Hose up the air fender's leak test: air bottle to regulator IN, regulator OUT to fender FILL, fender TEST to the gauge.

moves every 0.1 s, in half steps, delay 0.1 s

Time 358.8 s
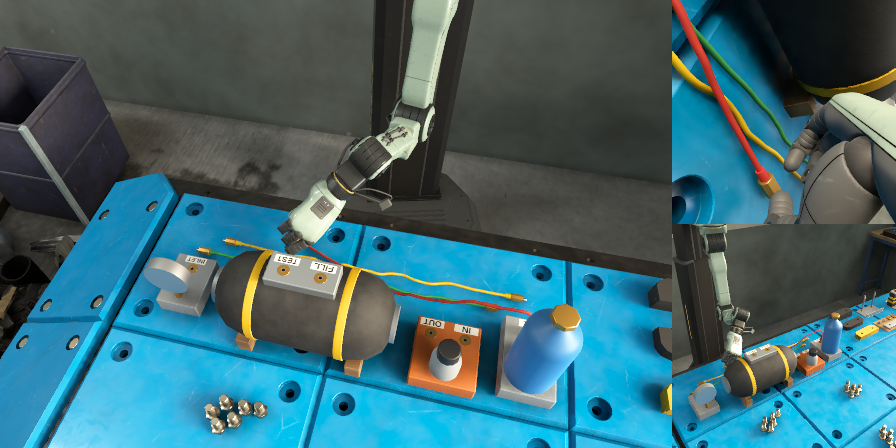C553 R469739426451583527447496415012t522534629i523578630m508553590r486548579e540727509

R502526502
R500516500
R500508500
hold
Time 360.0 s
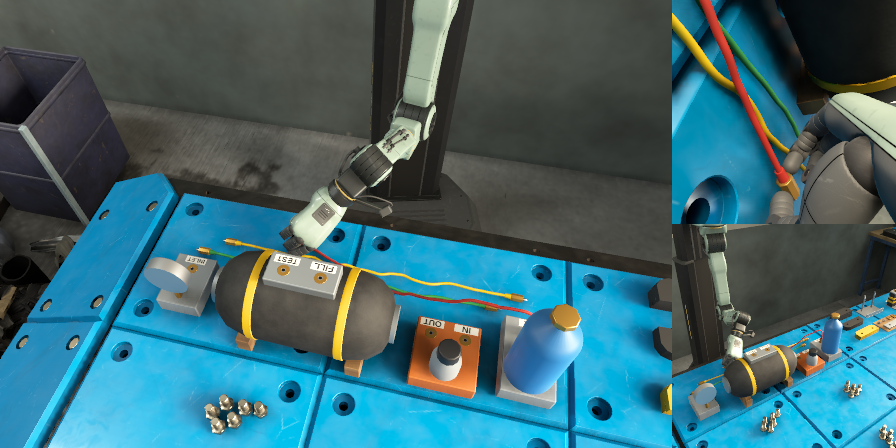C553 R469743426451583527446496416009t521534628i524573630m508553590r486548579e541728510

R500506502i501495500
hold
Ri501496500
Rt501501500i500500501
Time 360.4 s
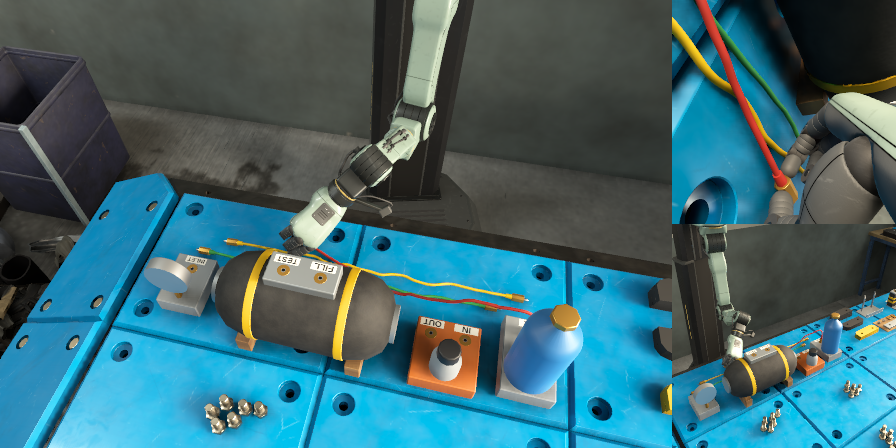C553 R469743425451583527446496416007t522534629i525568630m508553590r486548579e541728510

Rt501505499i500497499m500500498r500500499
Rt501509497i501494497m500499496r500500496
Rt501511496i501491496
Rt501510496i502490495m500500496r500500496
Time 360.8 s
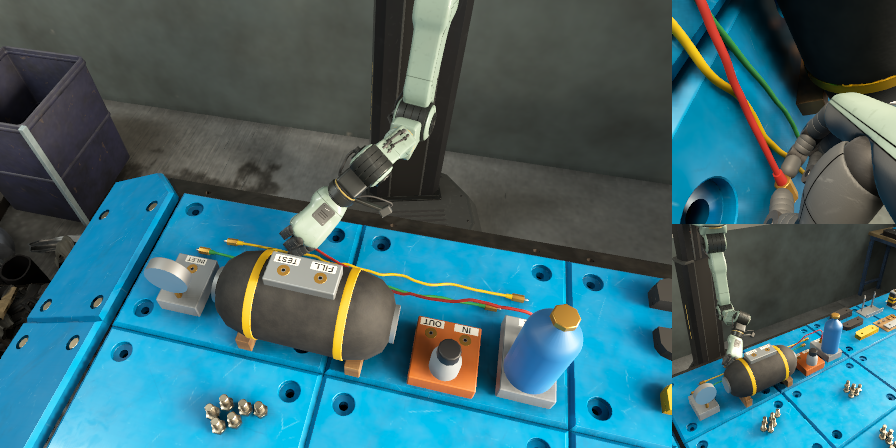C553 R469743425451583527446496416004t522537628i525568630m508552587r486548577e541728510

Rt501510496m500500496r500500497
Rm500500496r500500497
Rt501510496i502489495m500500496r500501497
hold
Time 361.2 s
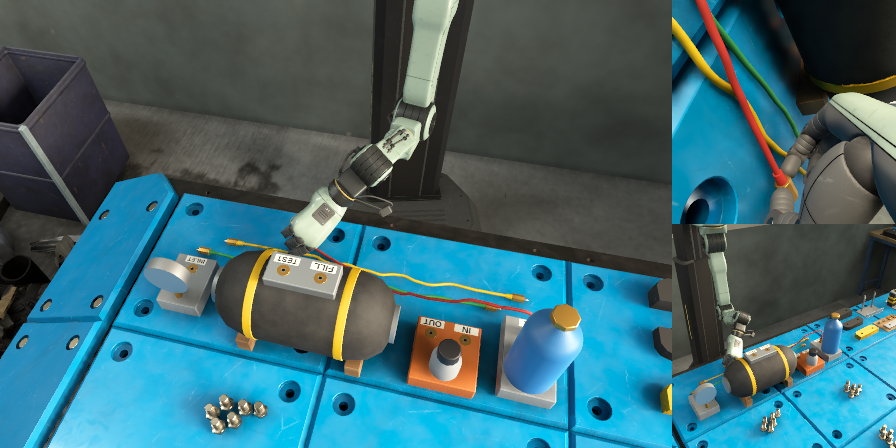C553 R469743425451583527446496416003t522537628i525568630m508552582r486548573e541728510

Rt501513495i502487494m500500496r500501497
R500500502t502517492i503483491r500501497
R500494502500500500500t502518491m500501497
R508484498496504498500t503519491i504482490r500501498
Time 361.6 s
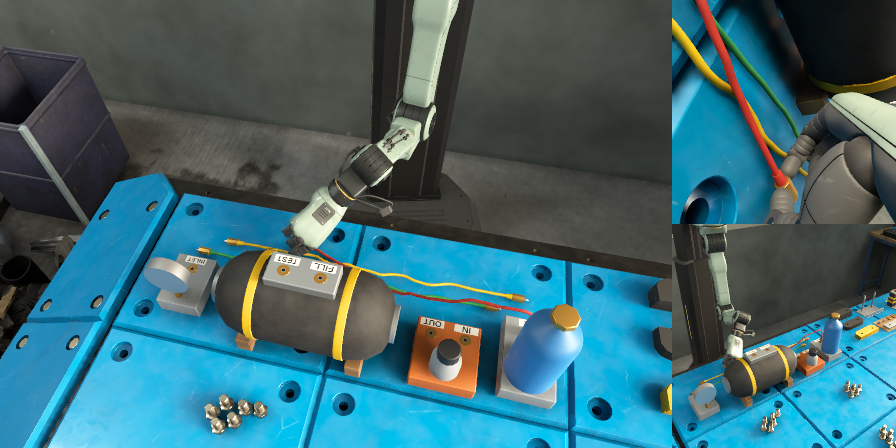C553 R469743426451583527446496416003t522537629i525568631m508552578r486550569e541728510

R522476495492508496500t502515494i501485492m500501498r500501498
R542472489482516495500t503510496i501489494m500501498r500501498
R561476486474524493500t502509497i500490495r500501499
R577480481468530489500t503509496i497490494
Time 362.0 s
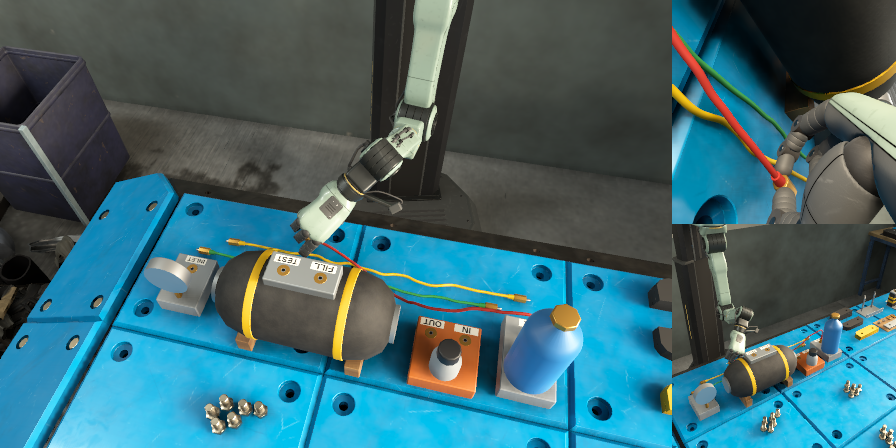C553 R476738424456587522439489422002t520539628i528567632m508554575r486551567e542728510

R583484475464534487500t503511495i500488492
R585486471462536489500t503514494i502486491
R585488467462534489500t503516493i503485490m500500501
R583488465460532489500t503518492i504483489
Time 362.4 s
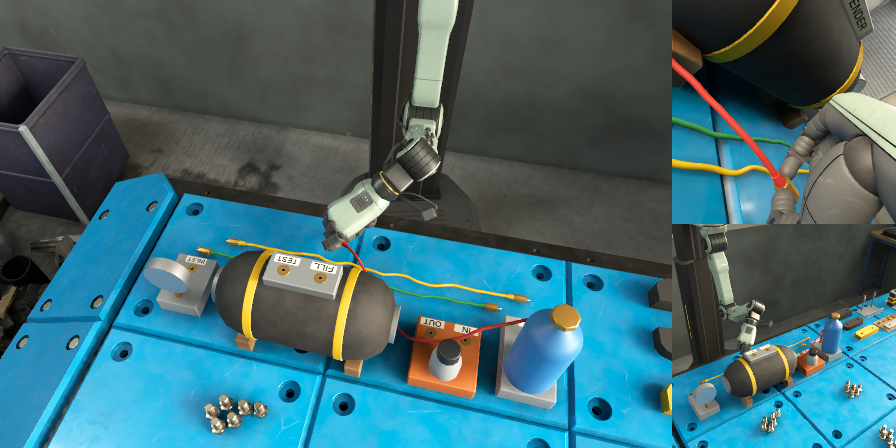C553 R495735417468594506420476445004t521538629i524567632m508554575r486552567e546728509

R581488463460532491500t503519491i504482488
R579488461460530491500
R577488459460528491500
R578490457458528491500i504481487
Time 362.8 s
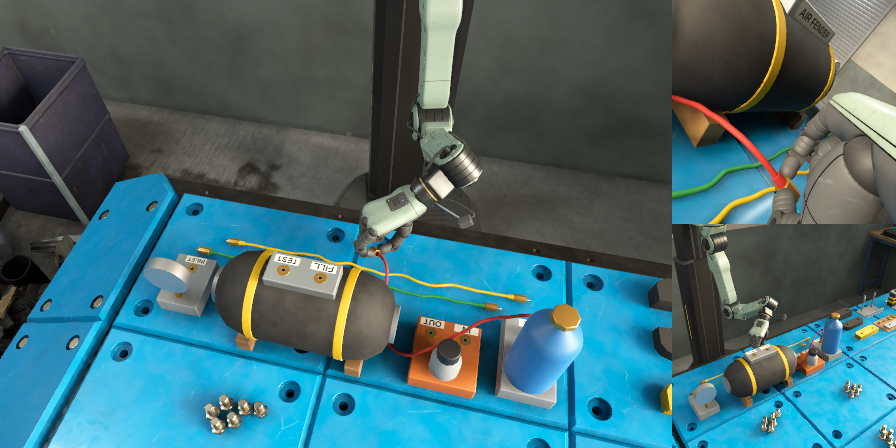C553 R513732408473595484408470474003t520538629i524567632m508554576r486552567e552727506

R578490455456528490500
R576488453454526492500
R576488453454524492500
R574490451454522490500
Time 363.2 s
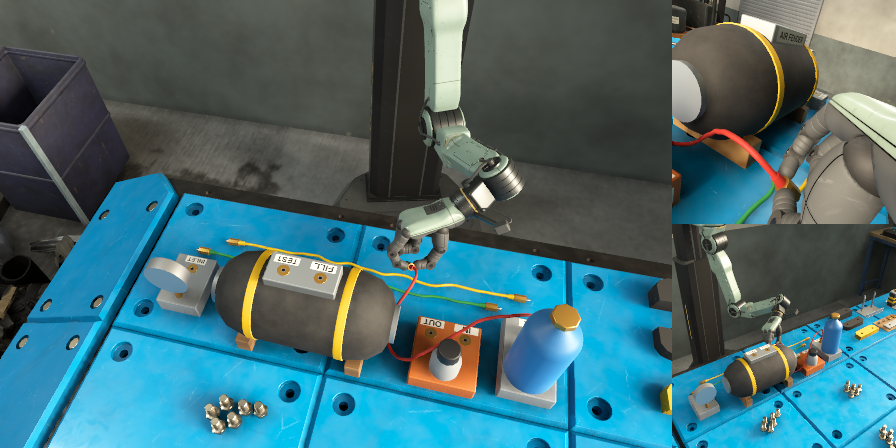C553 R530730397472586458404471504003t519538629i525567632m508554576r486552567e558726501

R572490448454522490500t503516492i503483488
R570488444454520490500t503517492i503482488
R568490442454518492500t503518491i503481487
R562494442454516492500
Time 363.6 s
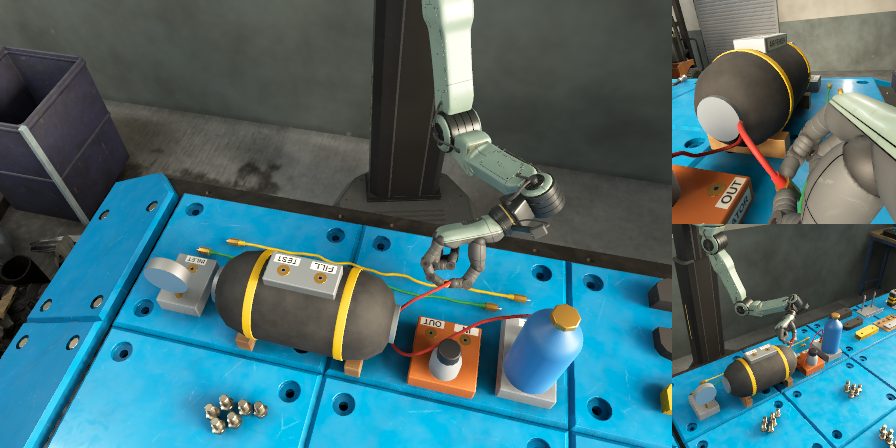C553 R546726384468569435406483529003t519539628i525567632m508554576r486552567e565722493

R556496444458514491500
R540500451468510493500
R525506461478506495500
R511508476488502496500
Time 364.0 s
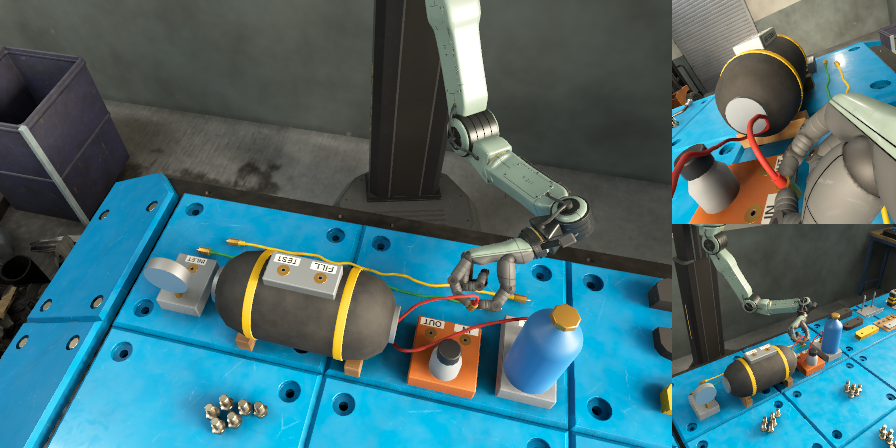C553 R557726372463551422409497541002t518539628i526567632m508554576r486552567e572716484

R500508488496500498500
R496504496
Rt504515493i502483488
Rt503511496i501487492m500500499
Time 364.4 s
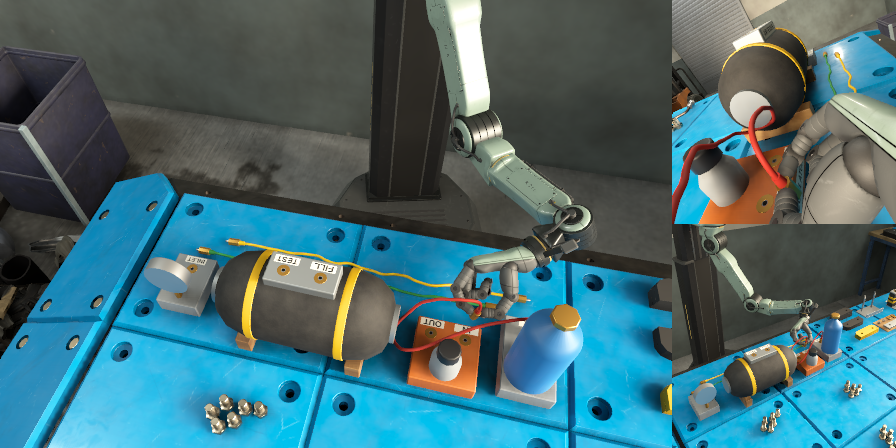C553 R557727369464548420409500542002t518539628i526567632m508554576r486552567e573714482

R500500500t503507498i501490494r500501500
hold
Rt503508497
R496500494496500498500
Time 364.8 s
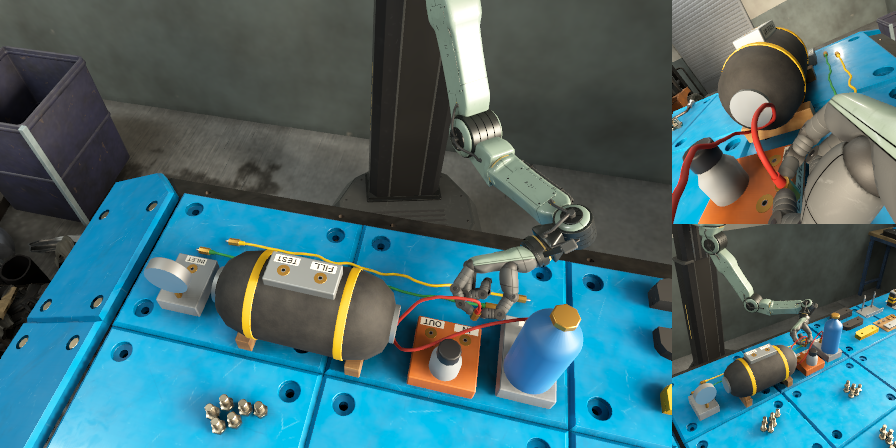C553 R557727369464549420409500541003t519538629i525567632m508554575r486552567e573714482

R492500486494500496500
R489500478490500494500
R485502471488498490500
R483504469488498492500t501509496i501489493m500500501r500499500
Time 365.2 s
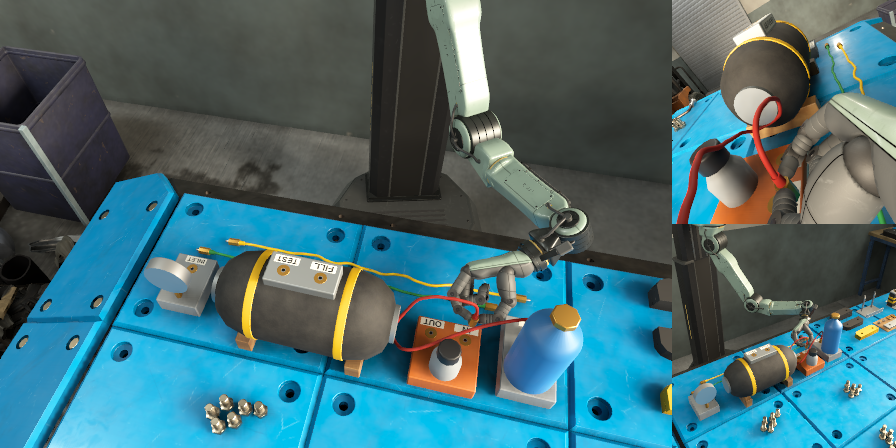C553 R555727365466545418409506541003t519538629i526567632m508554575r486552567e573714481

R483502469492500494500t501511495i501488492
R489502478496500496500t502513495i502486491
R492502486t502511496i503487492
Rt502513495i503485491
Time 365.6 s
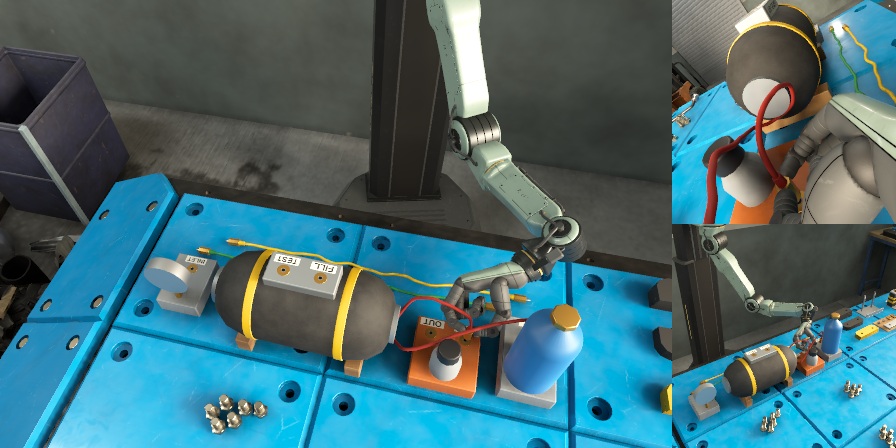C553 R552727359468542415409512541003t518538628i524567632m508554576r486552567e571712477

R500500498t502509497i502489494m500500499
Rt502508497i499491494
hold
hold
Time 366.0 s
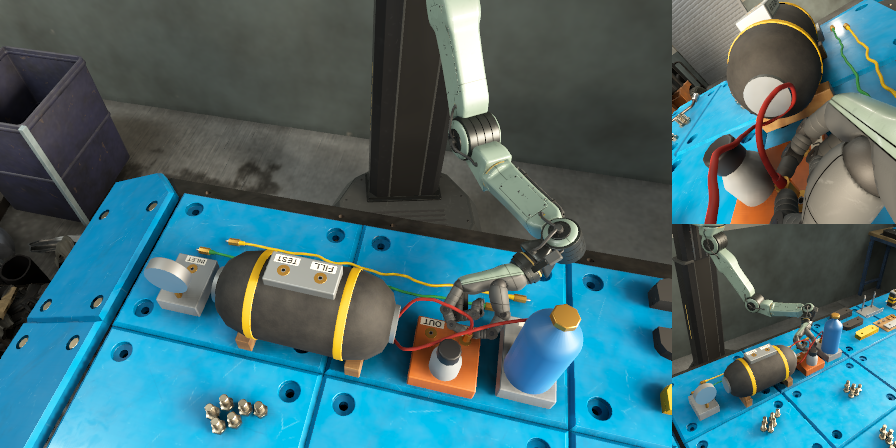C553 R552728359468542415409512540003t518538628i526567632m508554575r486552567e571711477

hold
R500500502506500500500
R500502502510500500500
R500504502508500500500
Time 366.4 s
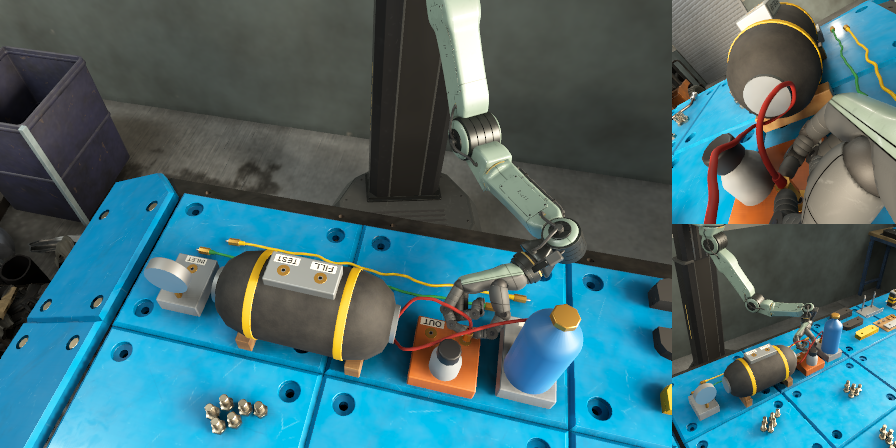C553 R552728359468545416409511541003t518538628i525567632m508554575r486552567e571711476

R500508502
R500508500
R500506500
R500506500i502489493m500500501
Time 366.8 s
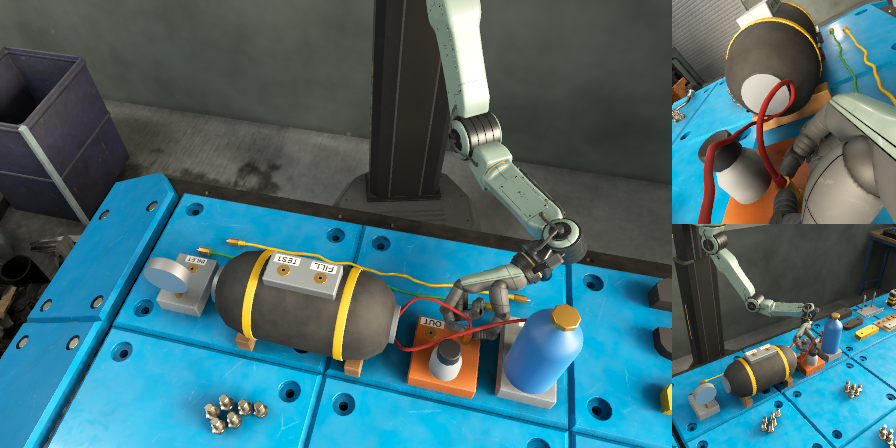C553 R552729359468546417409510541003t519538628i525567632m508554575r486552567e571711476

Rt501511496i502487492
Rt501513495i502485491
Rt502515494i503484490
R500504500502502500500t503519491i503480487r500500501
R500506498502508500500t505526486i503476481
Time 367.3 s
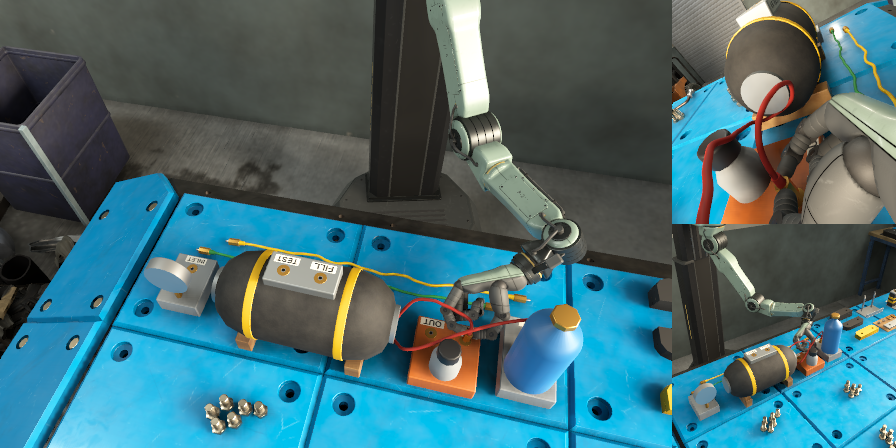C553 R553729359468546417409510541003t518538628i527566632m508554576r486552567e572711476

R502510498500514500500t506527485i506474479
R502512500500514500500
R500514500502508500500
R498518500502494500500
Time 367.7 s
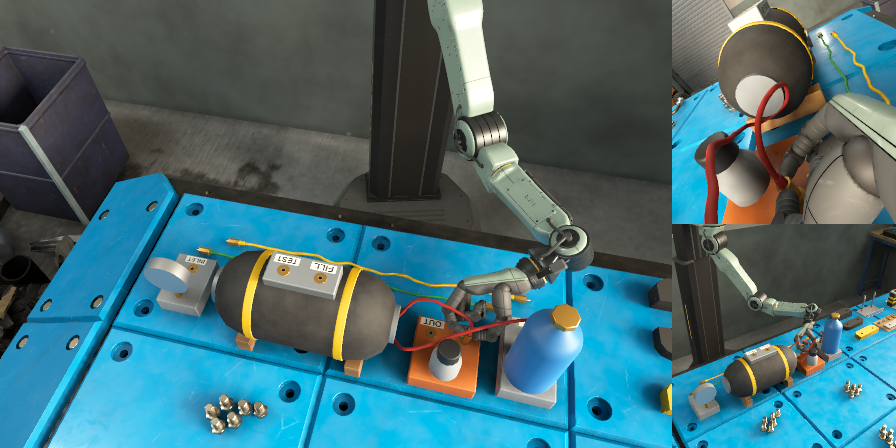C553 R552729359461546420413510548002t517539628i525567632m508554576r486552568e574707472

R498518500502480500500
R496520502502474500500
R498520502502476500500
R500522500502494500500t508527485i505474480
